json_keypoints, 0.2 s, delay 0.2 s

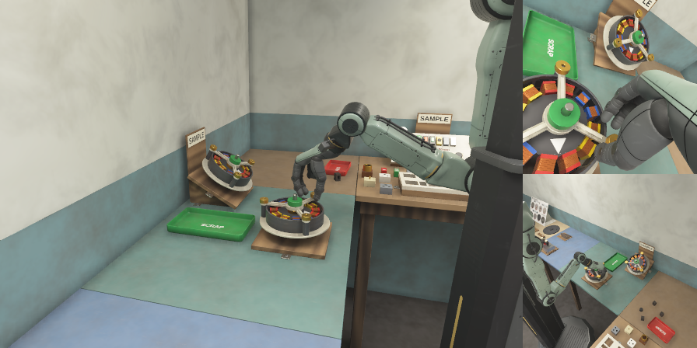R 282 351 119, 0 0 -100, 84 55 0, 33, tips 18 29 149, 31 80 150, 8 81 150, -14 48 79. Base. Camera -690 607 512, 94 -11 -32, -12 -99 0
{"arm": {"points": [282.1, 351.2, 238.8, 259.8, 336.3, 118.9, 303.8, 365.1, 118.7], "thumb": [17.9, 29.1, 149.0], "index": [30.6, 80.5, 149.9], "middle": [8.1, 81.0, 149.8], "ring": [-13.6, 48.1, 79.5]}, "base": [0.0, 0.0, 0.000]}

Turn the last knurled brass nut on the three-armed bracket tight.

{"arm": {"points": [306.0, 316.6, 237.9, 284.9, 302.7, 118.0, 326.3, 329.8, 117.8], "thumb": [19.9, 32.0, 148.3], "index": [31.0, 80.0, 150.1], "middle": [8.0, 80.3, 149.9], "ring": [-13.6, 48.1, 79.6]}, "base": [-0.1, 0.0, 0.000]}
